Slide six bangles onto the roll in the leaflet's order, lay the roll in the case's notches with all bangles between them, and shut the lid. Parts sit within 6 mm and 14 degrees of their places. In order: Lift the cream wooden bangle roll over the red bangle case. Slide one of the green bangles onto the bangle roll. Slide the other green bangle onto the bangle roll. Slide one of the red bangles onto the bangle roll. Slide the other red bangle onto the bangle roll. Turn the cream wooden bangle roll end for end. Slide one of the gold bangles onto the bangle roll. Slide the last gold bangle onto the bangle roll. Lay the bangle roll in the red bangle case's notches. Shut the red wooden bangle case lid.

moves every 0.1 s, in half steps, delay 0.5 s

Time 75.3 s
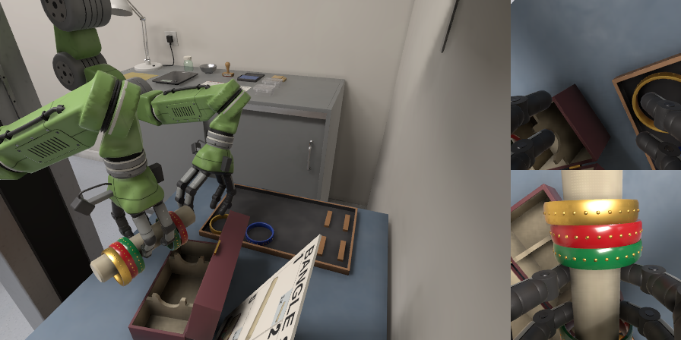C533 R452600351500600500417500556032t518476646i518524645m482524645r482476646e379559361 L471614389476592470572538558072t519544647i518456646m482456647r482544646e418567444

hold
hold
hold
hold
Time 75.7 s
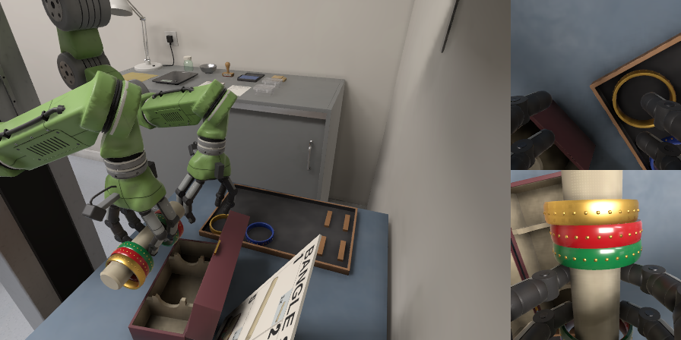C533 R452601351500600500406499533032t518476646i518524645m482524645r482476646e378558361 L472616390487599490580517557072t519544647i518456646m482456647r482544646e417567440

hold
R498496501
hold
hold
hold
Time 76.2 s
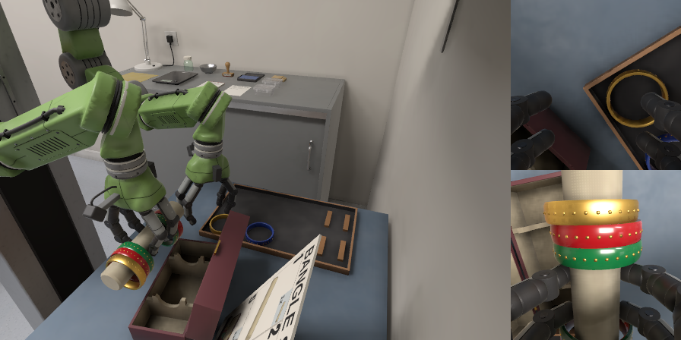C533 R452601351500600500406500533032t518476646i518524645m482524645r482476646e378558361 L472616390489599493581513557072t519544647i518456646m482456647r482544646e417567440

L500526500
L500552500
L500560500
L501550502
L510532509
L519514515
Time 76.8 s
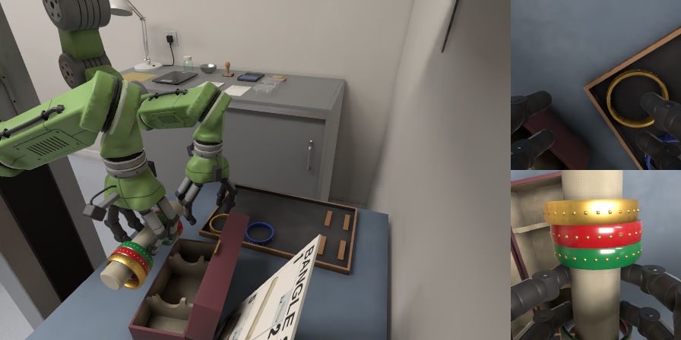C533 R452600351500600500406500533032t518476646i518524645m482524645r482476646e378558361 L472617390489599493581513557072t519544647i518456646m482456647r482544646e417568440

L524504519
L524498520
L518488517
L515478512500500498500
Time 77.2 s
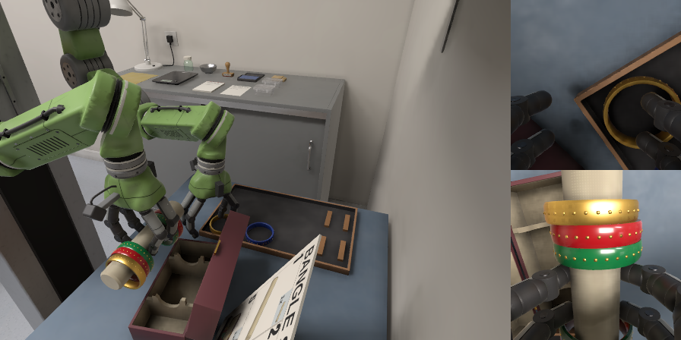C533 R452600351500600500406500533032t518476646i518524645m482524645r482476646e378558361 L472627390489599493581513557072t519544647i518456646m482456647r482544646e417572440

L519478513504500491500
L524486519510500486500
L524500519510500486500
L521514516509500488500
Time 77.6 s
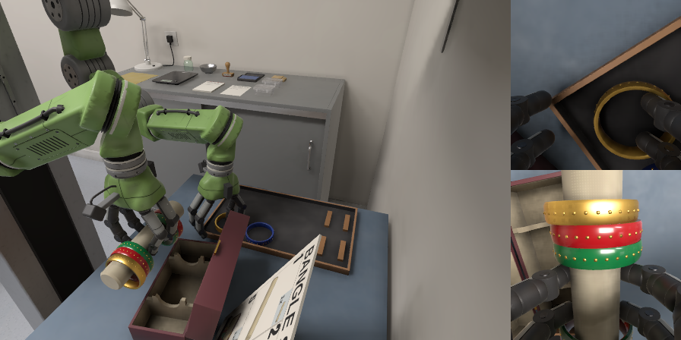C533 R452600351500600500406500533032t518476646i518524645m482524645r482476646e378558361 L478629394489599493581513557072t519544647i518456646m482456647r482544646e420572440

L512528511506500491500
L503528505
L500516502
L498504500
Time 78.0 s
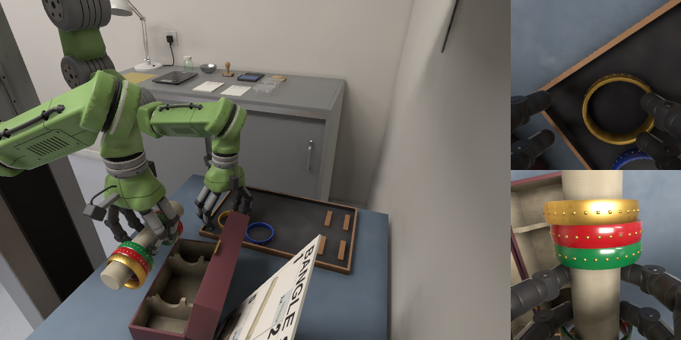C533 R452600351500600500406500533032t518476646i518524645m482524645r482476646e378558361 L483626397495600497582506557072t519544647i518456646m482456647r482544646e421572440

hold
Lt500497500i500503500m500503500r500497500
Lt500495500i500505500m500505500r500495500
hold
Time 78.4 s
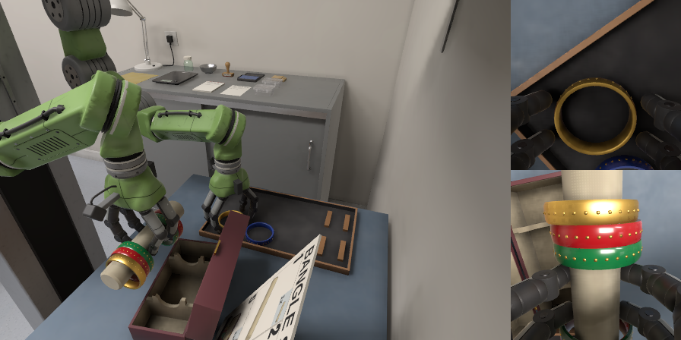C533 R452600351500600500406500533032t518476646i518524645m482524645r482476646e378558361 L485631399500600500582500557072t519544647i518456646m482456647r482544646e420574440

Lt500495500i500505500m500505500r500495500
Lt500495500i500505500m500505500r500495500
Li500505500m500505500r500495500
Lt500494499i500510499m500510499r500491499
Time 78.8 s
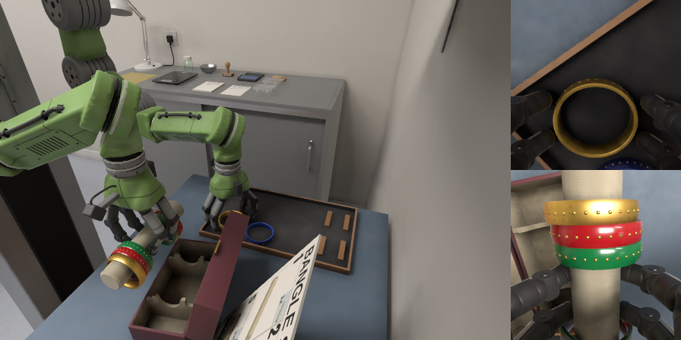C533 R452600351500600500406500533032t518476646i518524645m482524645r482476646e378558361 L485631399500600500582500557068t519542647i518457646m482457646r482543646e420574440

Lt500481496i500528494m500527494r500474494
R502498499500498498500 L498496501t500470490i500543485m500541485r500460486
R523498491498490500500e526506494 L498472501t499473492i500538488m500537488r500465489
R546500483498480500500e552510490 L498444501498498501500t499479495i500530492m500528493r500473493
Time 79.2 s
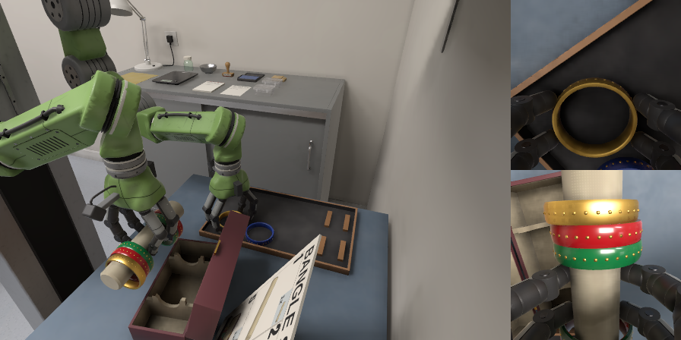C533 R452600351500600500406500533032t518476646i518524645m482524645r482476646e378558361 L485631399500600500582500557060t519537647i518461646m482461646r482538646e420574440

R554500481500478500500e561506489 L495438497488494507500t499485497i500523495m500521496r500481496
R546498483500482500500e549498488 L489448493478490515500t499489498i500517497m500515497r500486497e505484503
R526498488e527496492 L488464491473488518500t500492498i500513498m500512498r500490498
R507498498499496498500 L485476492470488519500t500493499i500511499m500510499r500492499
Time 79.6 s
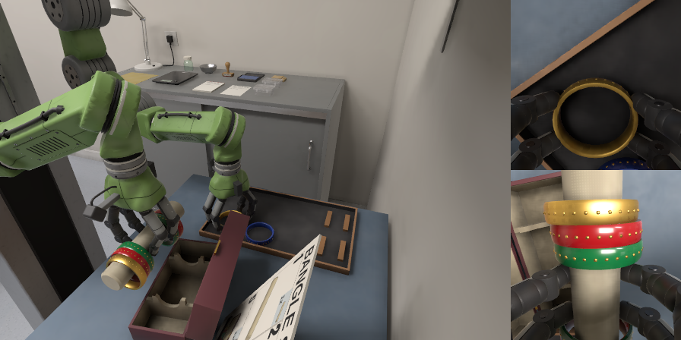C533 R454600350500600500405500531032t518476646i518524645m482524645r482476646e380559361 L485629399500600500582500557055t519535646i518464646m482465646r482534646e420573440

L484482492470488521500r500491499
L484484492470486521500t499489498i500514498m500512498r500487498
L486484490470486519500t499488498i500516497m500515497r500485497
L486486488470486519500
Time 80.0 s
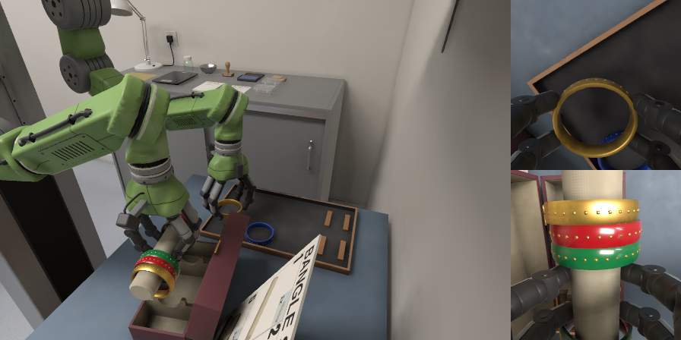C533 R463601346499600500402499519032t518476646i518524645m482524645r482476646e389559359 L484619397494599489579511560056t519535646i518463646m482464646r482535646e421570441

L486486488470488519500r500486498
R498498500 L486486490470488519500t500489498i500515497m500514498r500487498
L484486490470486519500
L484484490470486519500
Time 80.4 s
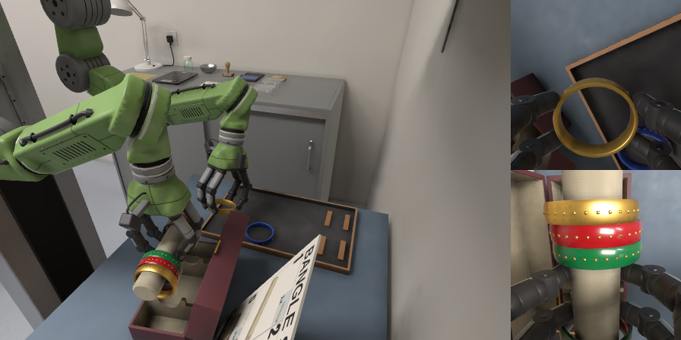C533 R463601347500600500402500518032t518476646i518524645m482524645r482476646e390559359 L480615394481592465568538562057t519536646i518463647m482464646r482535646e421568446

L484486490470486519500t500490498i500514498m500513498r500488498
L484486490468486519500m500512498
L484488490468488519500
L485488488470488519500
